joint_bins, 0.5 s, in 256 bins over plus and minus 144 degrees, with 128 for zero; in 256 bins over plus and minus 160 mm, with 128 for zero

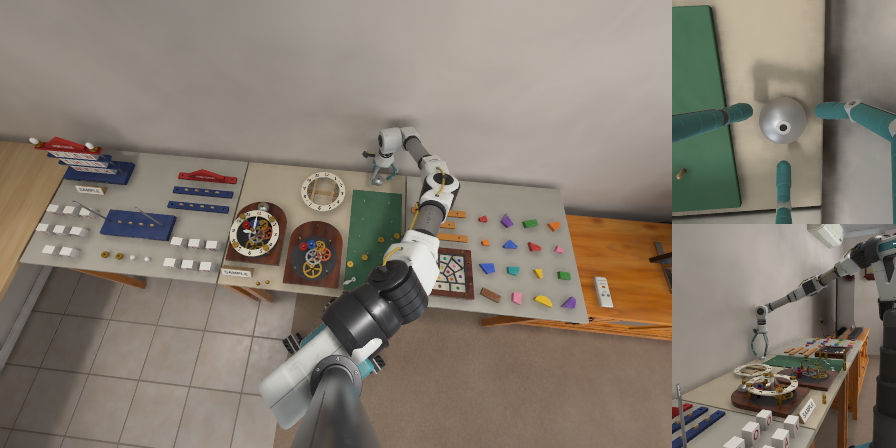R joints 38 64 -53 43 -96 65 -129, 471 -667 41, 3 -3 -100, 21 -98 3, 68, tips 0 -41 199, 35 20 200, -35 20 200. Torso joints 507. Base. Head -39 67. Camera 21 -50 1228, 30 -24 -92, -62 -78 0

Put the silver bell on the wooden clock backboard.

128 126 128 124 128 127 127 100 128 128 128 128 128 128 128 128 128 128 128 128 128 128 128
